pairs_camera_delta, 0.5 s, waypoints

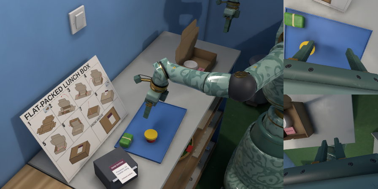R 464 -353 1715, -12 88 47, 51 -35 79, 19. L 36 55 1283, -21 69 70, 40 -59 70, 86. Base. Camera 971, 0 -77 -64

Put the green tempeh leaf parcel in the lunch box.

R: position x=+0 y=+0 z=+0 | L: position x=-86 y=+79 z=-71 rotation rx=+0.3 ry=-2.3 rz=-0.5 | base forward=+0 left=+0 turn_left=+0.0
